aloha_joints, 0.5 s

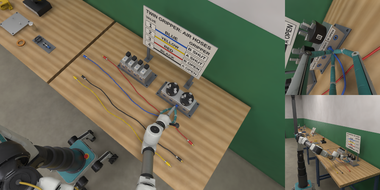R joints 72 67 -109 97 -4 -26 -82, 713 -381 932, 82 6 -58, -57 -4 -82, 6, tips 0 -7 197, 8 7 199, -8 7 199. Torso joints 433. Camera 320 -464 1998, 29 25 -92, 67 -74 1
[1.257, 1.175, -1.907, 1.696, -0.063, -0.450, -1.434, 0.04, 0.000, -0.007, 0.197, 0.008, 0.007, 0.199, -0.008, 0.007, 0.199, 0.433]

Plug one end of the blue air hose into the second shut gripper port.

[1.289, 1.134, -1.918, 1.647, -0.011, -0.436, -1.462, 0.02, 0.000, 0.001, 0.194, -0.009, -0.005, 0.191, 0.011, -0.006, 0.191, 0.433]
